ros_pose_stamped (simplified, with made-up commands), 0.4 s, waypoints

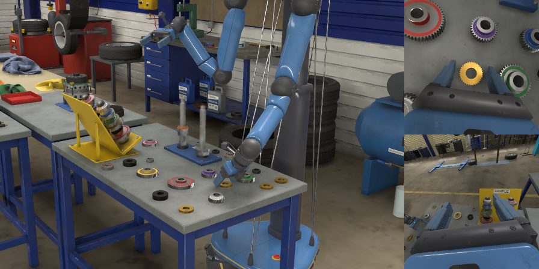R 459 -357 494, 91 28 -31, 30 -95 0, 94. L 496 223 19, 0 -63 -77, -100 0 0, 71. Base. Camera 1770 1694 815, -59 -75 -30, -79 62 1
right_pose: {position: {x: 0.4593, y: -0.3565, z: 0.4938}, orientation: {x: -0.800, y: -0.122, z: -0.580, w: 0.089}}
right_gripper: {position: 0.0940}
left_pose: {position: {x: 0.4964, y: 0.2226, z: 0.0194}, orientation: {x: 0.667, y: -0.665, z: 0.237, w: 0.237}}
left_gripper: {position: 0.0713}
base: {forward: 0.0000, left: 0.0000, turn_left: 0.000}

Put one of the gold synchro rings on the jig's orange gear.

right_pose: {position: {x: 0.4593, y: -0.3564, z: 0.4941}, orientation: {x: -0.801, y: -0.122, z: -0.580, w: 0.089}}
left_pose: {position: {x: 0.4966, y: 0.2229, z: 0.0193}, orientation: {x: 0.667, y: -0.665, z: 0.237, w: 0.237}}
left_gripper: {position: 0.0313}
base: {forward: 0.0006, left: -0.0006, turn_left: 0.000}
